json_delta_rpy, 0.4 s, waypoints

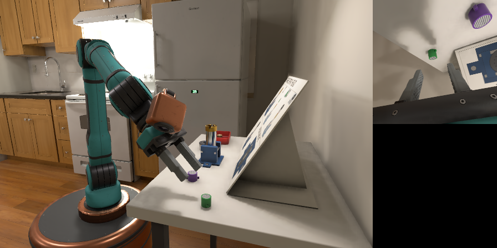R 543 -602 74, 64 -35 -69, 48 88 0, 49. Camera 566 -1076 285, -6 97 -22, 100 5 -2

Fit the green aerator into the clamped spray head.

{"arm": {"position": {"x": 0.0, "y": -3.2, "z": -9.0}, "rotation": {"roll": -0.1, "pitch": 0.2, "yaw": -0.4}}}
